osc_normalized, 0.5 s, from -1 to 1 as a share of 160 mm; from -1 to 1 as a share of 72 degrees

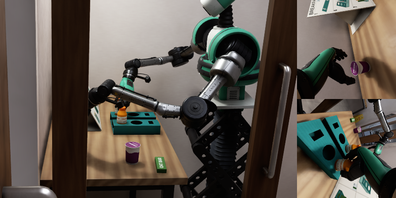R 457 -108 80, 46 11 -88, -24 97 -1, 37, tips 16 20 124, 21 73 125, 4 72 125, -12 66 122, -27 69 109. L 645 242 112, 49 25 -84, -47 88 -1, 81, tips 15 1 124, 21 -95 125, 4 -95 126, -13 -96 122, -27 -95 107. Base. Camera 466 1771 699, -7 -95 -29, -100 6 6

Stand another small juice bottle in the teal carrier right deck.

[-0.002, -0.001, -0.038, -0.005, 0.001, 0.000, 0.14, -0.007, -0.148, 0.031, 0.005, 0.108, 0.020, -0.004, 0.054, 0.011, 0.000, 0.020, 0.000, 0.000, 0.022, 0.000, 0.000, 0.000, 0.000, 0.000, 0.000, 0.000, -0.69, 0.000, 0.000, 0.000, 0.000, 0.000, 0.000, 0.000, 0.000, 0.000, 0.000, 0.000, 0.000, 0.000, 0.000, 0.000, 0.000, 0.000, 0.000]
